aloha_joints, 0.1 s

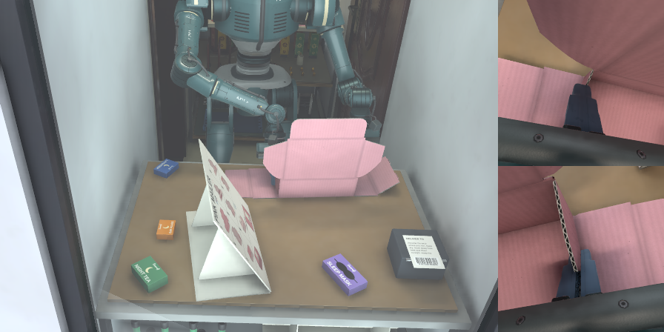R joints 70 7 -104 78 41 -66 88, 527 19 830, 49 0 -87, 0 -100 -1, 3. L joints 26 19 -12 94 18 -89 14, 560 265 900, 45 0 -89, 1 -100 1, 0. Torso joints 455. Base. Camera 1785 -225 1769, -82 10 -57, 10 99 4
[0.448, 0.328, -0.208, 1.646, 0.318, -1.559, 0.236, 0.00, 1.214, 0.129, -1.813, 1.355, 0.722, -1.147, 1.533, 0.03, 0.455, 0.000, 0.000, 0.000]

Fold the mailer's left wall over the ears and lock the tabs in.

[0.449, 0.327, -0.210, 1.633, 0.319, -1.554, 0.234, 0.00, 1.205, 0.133, -1.826, 1.357, 0.684, -1.140, 1.555, 0.12, 0.454, 0.000, 0.000, 0.000]
